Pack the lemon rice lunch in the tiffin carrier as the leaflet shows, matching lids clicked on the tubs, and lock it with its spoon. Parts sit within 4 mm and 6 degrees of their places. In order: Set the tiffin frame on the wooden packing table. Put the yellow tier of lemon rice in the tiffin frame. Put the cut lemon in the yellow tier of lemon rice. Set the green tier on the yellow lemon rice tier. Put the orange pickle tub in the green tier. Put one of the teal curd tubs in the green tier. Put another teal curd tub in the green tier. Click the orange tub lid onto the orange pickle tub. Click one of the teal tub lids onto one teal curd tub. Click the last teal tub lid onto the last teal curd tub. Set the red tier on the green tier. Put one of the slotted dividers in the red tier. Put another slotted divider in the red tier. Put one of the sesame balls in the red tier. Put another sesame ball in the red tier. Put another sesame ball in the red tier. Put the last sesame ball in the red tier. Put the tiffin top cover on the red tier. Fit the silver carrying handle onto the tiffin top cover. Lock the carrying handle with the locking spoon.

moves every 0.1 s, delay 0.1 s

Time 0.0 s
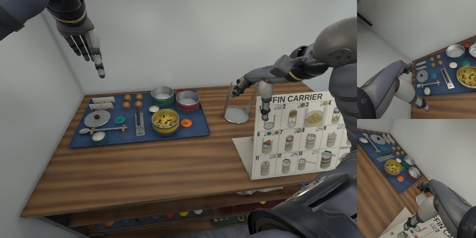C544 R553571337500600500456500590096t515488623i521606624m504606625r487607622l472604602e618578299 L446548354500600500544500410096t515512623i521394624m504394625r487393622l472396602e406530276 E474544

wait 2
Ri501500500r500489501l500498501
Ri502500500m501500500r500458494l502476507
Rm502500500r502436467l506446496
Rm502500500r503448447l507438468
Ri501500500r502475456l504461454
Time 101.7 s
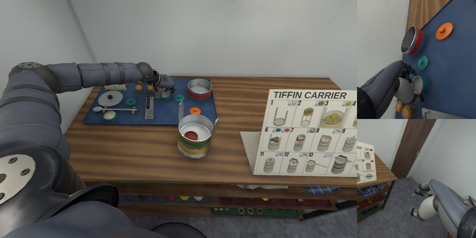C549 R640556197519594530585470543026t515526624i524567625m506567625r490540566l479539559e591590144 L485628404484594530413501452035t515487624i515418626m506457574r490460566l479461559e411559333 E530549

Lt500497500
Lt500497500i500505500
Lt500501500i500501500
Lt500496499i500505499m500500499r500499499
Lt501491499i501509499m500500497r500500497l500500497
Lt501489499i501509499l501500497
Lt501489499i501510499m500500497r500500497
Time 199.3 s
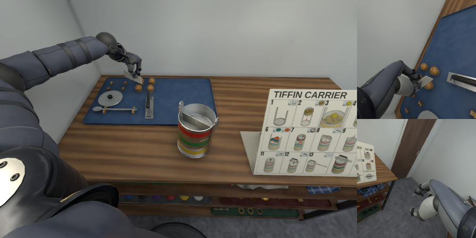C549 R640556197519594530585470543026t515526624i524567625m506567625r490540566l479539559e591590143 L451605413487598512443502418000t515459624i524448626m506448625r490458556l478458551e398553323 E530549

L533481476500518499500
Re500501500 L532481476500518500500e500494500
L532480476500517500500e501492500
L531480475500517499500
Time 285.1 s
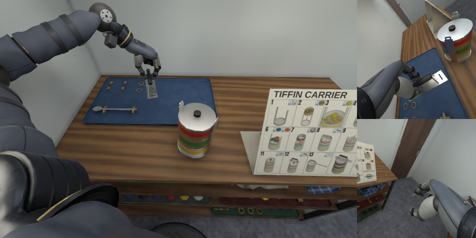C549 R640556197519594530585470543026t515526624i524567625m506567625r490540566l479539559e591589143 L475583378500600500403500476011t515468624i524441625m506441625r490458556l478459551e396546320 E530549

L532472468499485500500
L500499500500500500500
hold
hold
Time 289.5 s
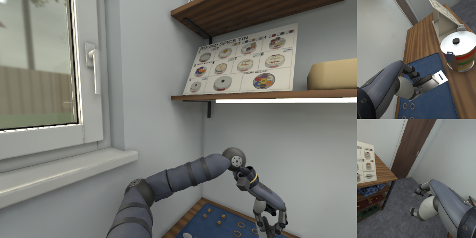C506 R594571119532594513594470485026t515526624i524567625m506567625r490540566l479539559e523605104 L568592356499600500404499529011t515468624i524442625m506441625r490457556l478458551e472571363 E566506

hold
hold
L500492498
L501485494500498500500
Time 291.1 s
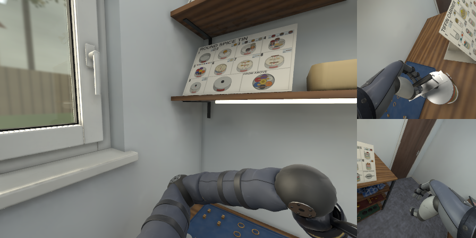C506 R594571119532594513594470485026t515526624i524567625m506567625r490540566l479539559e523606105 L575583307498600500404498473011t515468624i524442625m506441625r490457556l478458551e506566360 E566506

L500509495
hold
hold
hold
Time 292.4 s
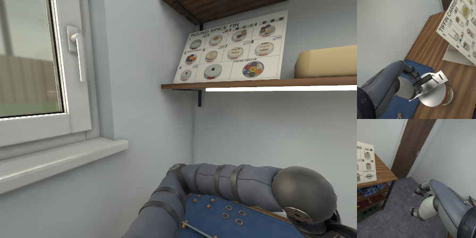C512 R603569127531594516595470493026t515526624i524567625m506567625r490540566l479539559e534603107 L568584309498600499408498460011t515468624i524442625m506441625r490457556l478458551e499565359 E561512

E398622
E402616
E422593
E451558
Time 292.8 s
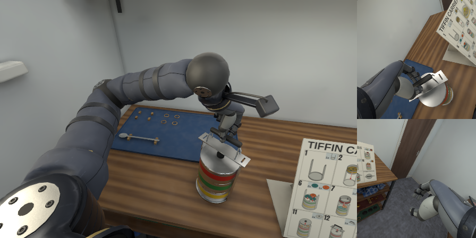C540 R635558178522594527590470532026t515526624i524567625m506567625r490540566l479539559e580592132 L530573331499600498432498427011t515468624i524442625m506441625r490457556l478458551e446554349 E537540

hold
hold
hold
hold
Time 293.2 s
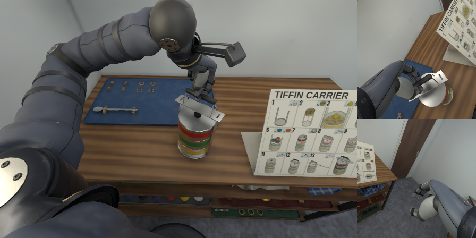C549 R640555197519594530585470543026t515526624i524567625m506567625r490540566l479539559e591589144 L517570335499600498442498419011t515468624i524442625m506441625r490457556l478458551e432551342 E530549

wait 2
L500503500500499500500
L500505500500498500500t501492498i499504499m500503499
L500506500t501493498r500500501
L501505500500499500500t501494498l501501501
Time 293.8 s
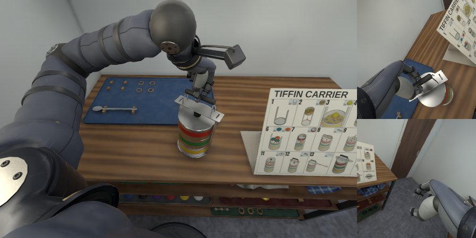C549 R640555197519594530585470543026t515526624i524567625m506567625r490540566l479539559e592589144 L517572335499600498443498418011t516468624i524441625m506441625r490457556l478458551e432551342 E530549

L500505500t500494499m500503499r500501502l501501502
L500504500t500494499i500503499m500502499r500501502
Lt500494499l500501502
Lr500500502
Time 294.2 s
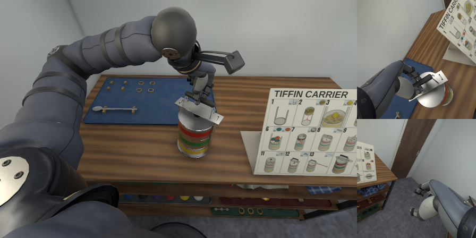C549 R640555197519594530585470543026t515526624i524567625m506567625r490540566l479539559e592589144 L517574335499600498444498417012t515468625i524441625m507441626r490458558l479459553e432552342 E530549

Lt501495498
Ll501500501
hold
Lt501495499
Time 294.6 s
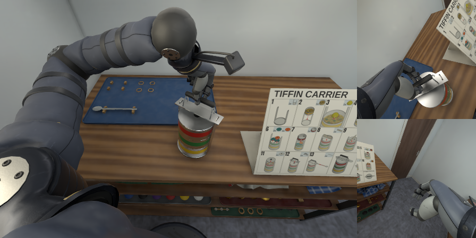C549 R640555197519594530585470543026t515526624i524567625m506567625r490540566l479539559e592589144 L517574335499600498444498418012t515468624i524441625m507441625r490458560l479460554e432552342 E530549

hold
Lr500501501
L500500500
L500502500
L500505499
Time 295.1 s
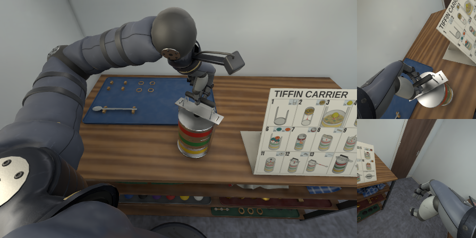C549 R640555197519594530585470543026t515526624i524567625m506567625r490540566l479539559e592589144 L517574335499600498444498418012t515468624i524441625m507441625r490459560l479460554e432552342 E530549

L499506499e498499499
L499505500
hold
hold
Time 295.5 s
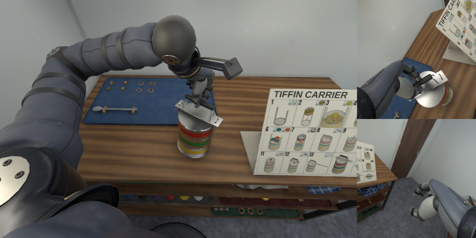C549 R640555197519594530585470543026t515526624i524567625m506567625r490540566l479539559e591590144 L517577335499600498444498417012t515468624i524441625m507441625r490459560l479460554e431553342 E530549

hold
Lt500497500i500501500m500501500
L500499500t500499500i500499500m500500501
Lt500501500i500498500m500498500
L500499500t500503500i500497500m500497500
Lt500504500i500496500m500496499
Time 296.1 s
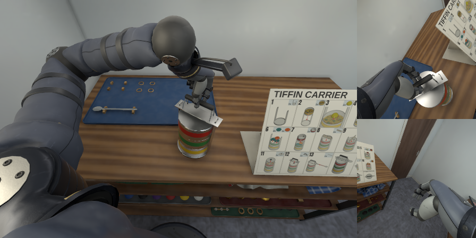C549 R640555197519594530585470543026t515526624i524567625m506567625r490540566l479539559e591590144 L517577335499600498444498417015t515470625i524440625m507439626r490459560l479460554e431553342 E530549

Lt500505500i500494500m500494500r500500501l500500501
Lt500502500r500500502l500501502
Ll500501504
Lr500500502l500501504
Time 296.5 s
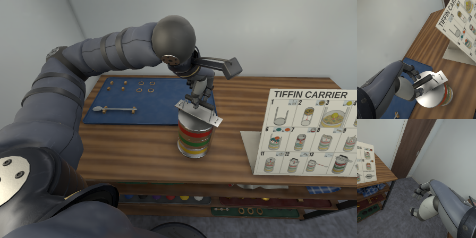C549 R640555197519594530585470543026t515526624i524567625m506567625r490540566l479539559e591590144 L517577335499600498444498417025t515474625i524434625m507434626r491459562l479460556e431553342 E530549

Lr500500502
hold
Lr499500502
L500499500
L500494500
L500488501r500501501
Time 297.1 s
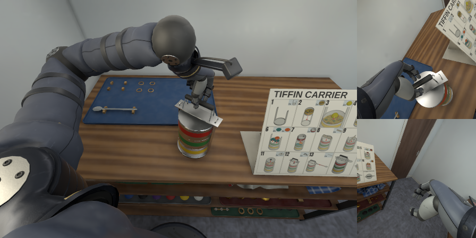C549 R640555197519594530585470543026t515526624i524567625m506567625r490540566l479539559e591590144 L517576335499600498444498417025t515473625i524433625m507433626r490459565l479461559e431553342 E530549

L498480506
L496475512
L494475516
L494478516
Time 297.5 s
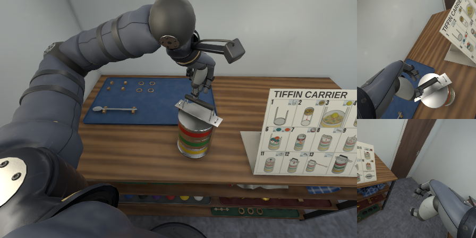C549 R640555197519594530585470543026t515526624i524567625m506567625r490540566l479539559e591590144 L516569338499600498443498418025t515473625i524433625m507433626r490460566l478461559e431550342 E530549

L496487511
hold
hold
hold
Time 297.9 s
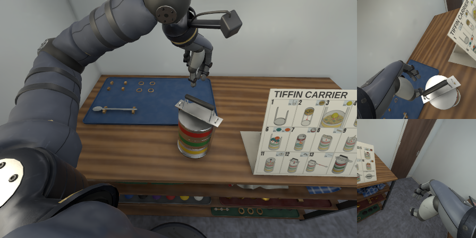C549 R640555197519594530585470543026t515526624i524567625m506567625r490540566l479539559e591590144 L515563343499600498444498417025t515473625i524433625m507433626r490460566l478461559e430548342 E530549

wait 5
L501500500
L501501501500501499500
L502501503500501498500e500506500
L503501504499502497500e501513501
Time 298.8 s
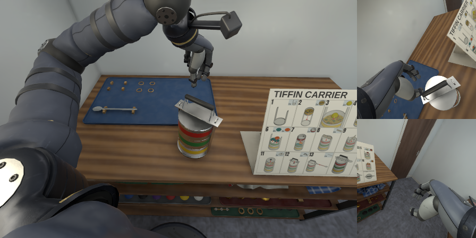C549 R640555197519594530585470543026t515526624i524567625m506567625r490540566l479539559e591589144 L515563343501600498443499418025t515473625i524433625m507433626r490460566l478461559e430549342 E530549

L503502506499502497500e502516502
L503503508499502496500e500518500
L503503509498502495500e500521500
Re498500498 L502504510498501494500e500523499
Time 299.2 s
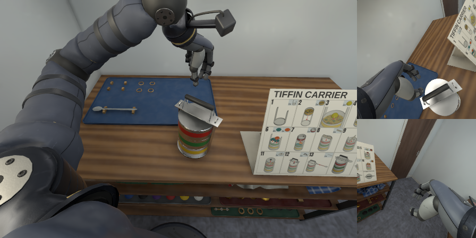C549 R640555197519594530585470543026t515526624i524567625m506567625r490540566l479539559e592589144 L517564346506600496440501420025t515473625i524433625m507433626r490460566l478461559e430556342 E530549

L501505513499501494500e499525497
L499506516499501493500e496527495
L496509518498500493500e496531494
L493510521499498493500e495533492
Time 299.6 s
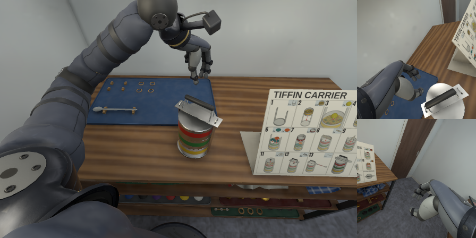C549 R640556197519594530585470543026t515526624i524567625m506567625r490540566l479539559e591589143 L517566351515599494439504421025t515473625i524433625m507433626r490460566l478461559e430565341 E530549

L490513523499497493500e495535489
L485516525499496494500e493535487
L480519527499495495500e490535484
L475521529499494495500e490532482
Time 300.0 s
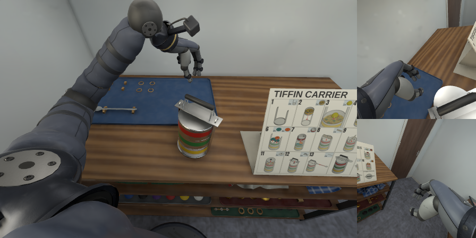C549 R640555197518594530585470543026t515526624i524567625m506567625r490540566l479539559e591589143 L512572362525597493444508418025t515473625i524433625m507433626r490460566l478461559e427579336 E530549

L469525529499492496500e488532479
L464528528500491498500e486531476
L458530527500490500500e485528474
L453532525500489501500e484525473
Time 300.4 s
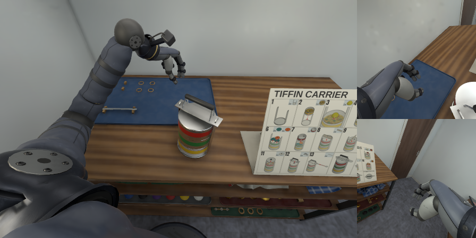C549 R640555197518594530585470543026t515526624i524567625m506567625r490540566l479539559e591589143 L499583374531595495454510412025t515473625i524433625m507433626r490460566l478461559e422593327 E530549

L449534522500489502500e483523471
L445535519500489504500e483520470
L442534515500489505500e482516470
L441533510500489506500e482514470
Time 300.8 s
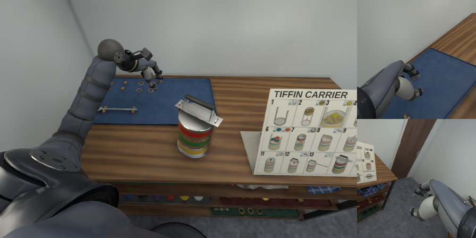C549 R640555197518594530585470543026t515526624i524567625m506567625r490540566l479539559e591589143 L476598383528596499469508405025t515473625i524433625m507433626r490460566l478461559e415603315 E530549

L440530506500489507500e483511471
L441527503500490508500e484507473
L443524500500491509500e485504474
L447521497499492509500e486503476
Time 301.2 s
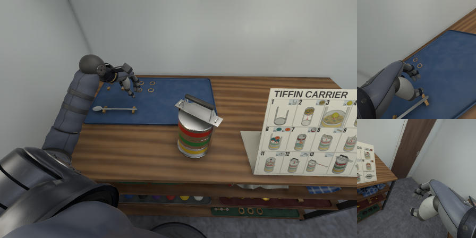C549 R640555197518594530585470543026t515526624i524567625m506567625r490540566l479539559e591589143 L447612386516599503485506401025t515473625i524433625m507433626r490460566l478461559e406609299 E530549

L451517495499492508500
L456514494499493507500
L462511494499495507500
L469508494500496506500
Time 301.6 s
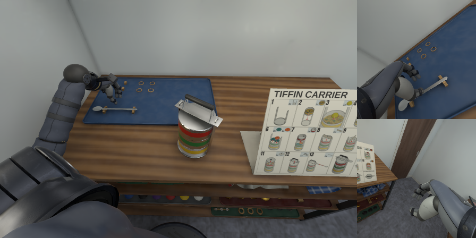C549 R640555197519594530585470543026t515526624i524567625m506567625r490540566l479539559e591589143 L427618383505600503494503400025t515473625i524433625m507433626r490460566l478461559e401609291 E530549

L476506495500497505500
L484504496499498503500
L491501498499498502500
L497500500500499501500
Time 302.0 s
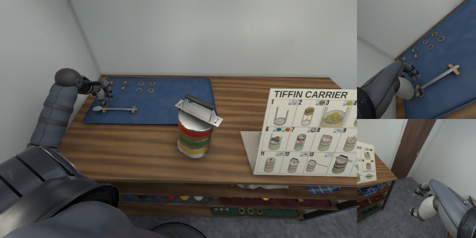C549 R640555197519594530585470543026t515526624i524567625m506567625r490540566l479539559e591589143 L419620382501600502497502400025t515473625i524433625m507433626r490460566l478461559e400609288 E530549

hold
hold
L500501499t500498500i500501500m500502500
L500507499
L499514500
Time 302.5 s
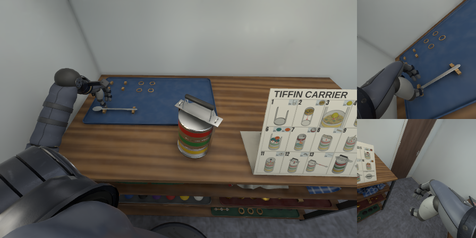C549 R640555197519594530585470543026t515526624i524567625m506567625r490540566l479539559e591589143 L419620382500600503498503400025t515473625i524434625m507433626r490460566l478461559e400609288 E530549

L499518500
L500518500
L500515500
L500511500
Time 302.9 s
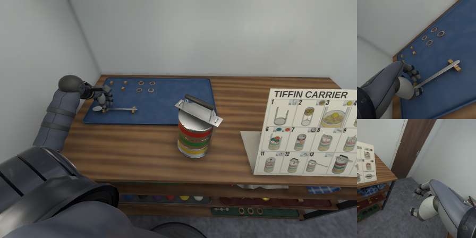C549 R640555197519594530585470543026t515526624i524567625m506567625r490540566l479539559e591589143 L418627382500600502498502400022t515471625i524434625m507435626r490460566l478461559e401611285 E530549

L500506500
hold
hold
Lt500495500i500505500m500505500
Lt500494500m500506500
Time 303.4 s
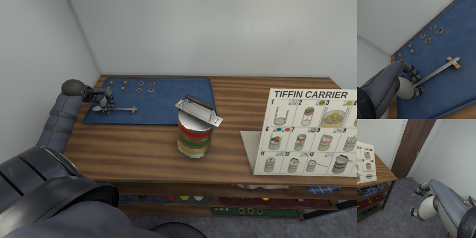C549 R640555197519594530585470543026t515526624i524567625m506567625r490540566l479539559e591589143 L418630382500600503498503400022t515471625i524434625m507435626r490460566l478461559e402612284 E530549

Lt500494500i500506500m500506500
Lt500494500i500506500m500506500
Lt500494500i500506500m500506500
Lt500494500i500506500m500506500
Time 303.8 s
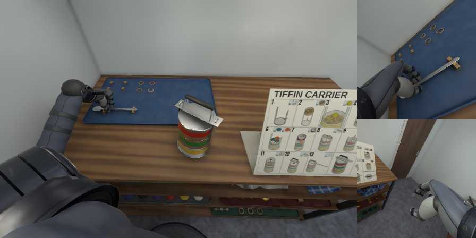C549 R640555197519594530585470543026t515526624i524567625m506567625r490540566l479539559e591589143 L418630382500600503498503400009t515465625i524441626m507442626r490460566l478461559e402612284 E530549

Lt500497499i499502499m499502499
Lt500492497i499503498m499503497r500500499
Lt501488496i498504498m499505497r500500497l501500497
hold
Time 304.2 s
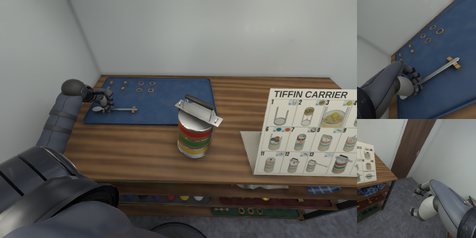C549 R640555197519594530585470543026t515526624i524567625m506567625r490540566l479539559e591589143 L418630382500600503498503400005t515464625i524443626m506444626r490460566l478461559e402612284 E530549

Lt501490497r500500497
Lr500500497l501499498
hold
Lr500500497l500500498
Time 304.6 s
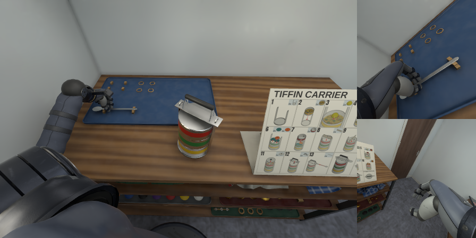C549 R640555197519594530585470543026t515526624i524567625m506567625r490540566l479539559e591589143 L418630382500600503498503400004t515463625i523443626m506444626r490460561l479460555e402612284 E530549

L500499500r500499497l500500498
L500496500
L500491500r500499497l500499498
L500487500
L500486500
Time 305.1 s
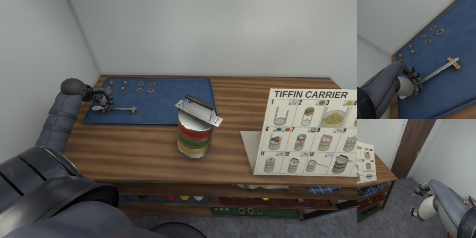C549 R640555197519594530585470543026t515526624i524567625m506567625r490540566l479539559e591589143 L418628382500600503498503400004t515463625i523443626m506444626r490459558l478460553e401611285 E530549

L500490500t500490496r500499499l500499499
hold
hold
Lt500491497r499499499
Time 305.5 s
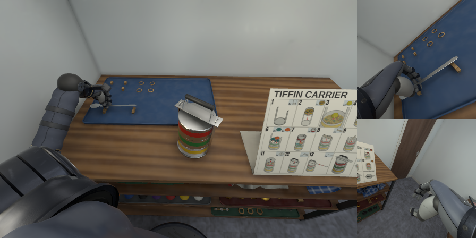C549 R640555197519594530585470543026t515526624i524567625m506567625r490540566l479539559e591589143 L418624382500600503498503400004t515463624i523443626m506444626r490458557l478459551e401611286 E530549

L501500500
L506496499500502500500
L511492497500504500500
L520486495500507500500
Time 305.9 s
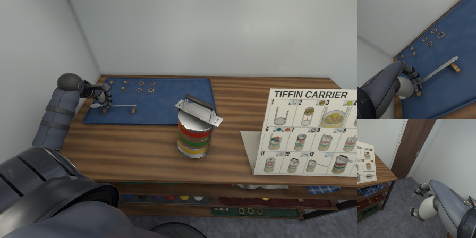C549 R640555197519594530585470543026t515526624i524567625m506567625r490540566l479539559e591589143 L420623381500600503496503400004t515463624i523443626m506444626r489458556l478458551e400610287 E530549

L528480492499510499500
L534475491499512499500
L538473490499513499500
L540472489500513499500
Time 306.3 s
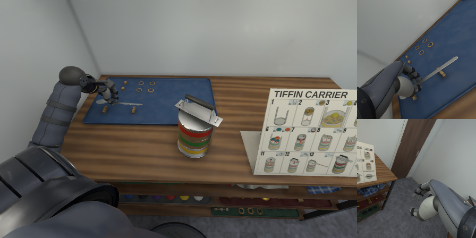C549 R640555197519594530585470543026t515526624i524567625m506567625r490540566l479539559e591589143 L430616379501600502483502401004t515463624i523443626m506444626r489458556l478458551e400608290 E530549

L541471489500514499500
L541471490499514499500
L540471490499514499500
L540471490499514499500
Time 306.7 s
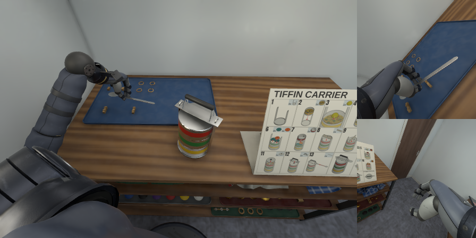C549 R640555197519594530585470543026t515526624i524567625m506567625r490540566l479539559e591589143 L448604374502600501464502407004t515463624i523443626m506444626r489458556l478458551e400603299 E530549

L540471490499514499500
L536474491499512499500
L531477492499510499500
L524483494500508499500
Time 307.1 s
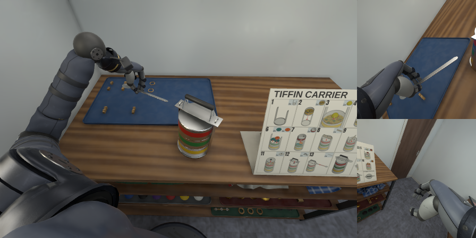C549 R640555197519594530585470543026t515526624i524567625m506567625r490540566l479539559e591589143 L466591369502600499445501417004t515463624i523443626m506444626r489458556l478458551e402592313 E530549

L517488496500506499500
L509494498
hold
hold
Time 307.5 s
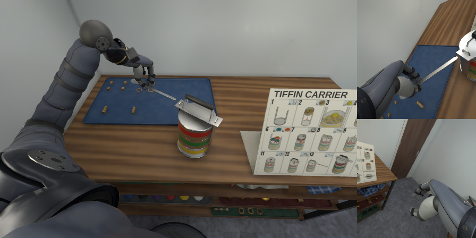C549 R640555197519594530585470543026t515526624i524567625m506567625r490540566l479539559e591589143 L472586368503600499439501421004t515463624i523443626m506444626r489458556l478458551e404590317 E530549

L499500500
hold
hold
hold
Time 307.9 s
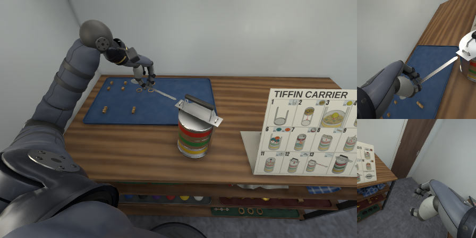C549 R640555197519594530585470543026t515526624i524567625m506567625r490540566l479539559e591589143 L472586368503600499439501421004t515463624i523443626m506444626r489458556l478458551e404590317 E530549

L502499498500500499500
L504499496
L506500495
L506500495501500500500
L505500496501500501500
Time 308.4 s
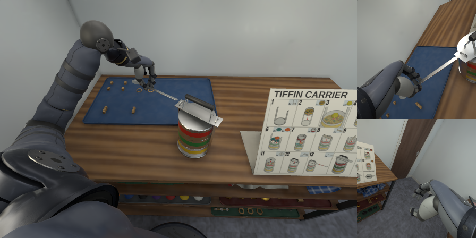C549 R640555197519594530585470543026t515526624i524567625m506567625r490540566l479539559e591589143 L474586366504600499439502421004t515463624i523443626m506444626r489458556l478458551e405590317 E530549

L504500497501500501500
L502500499502500502500
L501500499503500504500
L501500499503500504500
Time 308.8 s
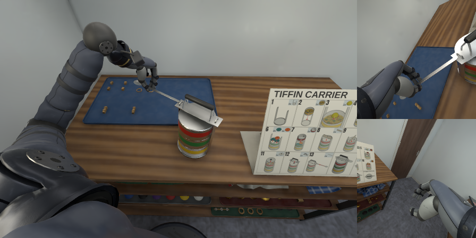C549 R640555197519594530585470543026t515526624i524567625m506567625r490540566l479539559e591589143 L476586365502600501439502421004t515463624i523443626m506444626r489458556l478458551e405590317 E530549

L501500499502500503500
hold
hold
L500500500t499492498i500505498m500506497r500499500
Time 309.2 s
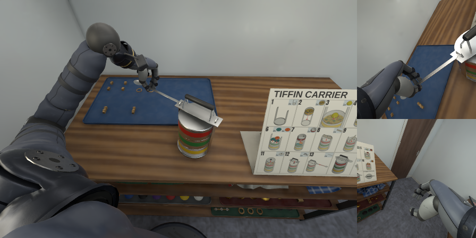C549 R640555197519594530585470543026t515526624i524567625m506567625r490540566l479539559e591589143 L476586365498600504439502421004t515463624i523443626m506444626r489458556l478458551e405589318 E530549

hold
hold
hold
L501500499t501490497i499503499
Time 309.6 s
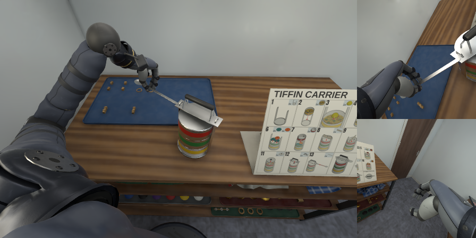C549 R640555197519594530585470543026t515526624i524567625m506567625r490540566l479539559e591589143 L476586365498600504439502421004t514464625i524445625m507444626r490457556l478458551e405589318 E530549

L503500497
L504499496
L505499496
L507500495
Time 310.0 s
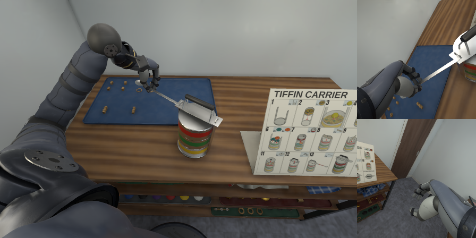C549 R640555197519594530585470543026t515526624i524567625m506567625r490540566l479539559e591589143 L477586364498600504439502421004t514464625i524444625m507444626r490457556l478458551e406589319 E530549

L508500494
L510499493t504490497
L512499491
L514499490e502493506
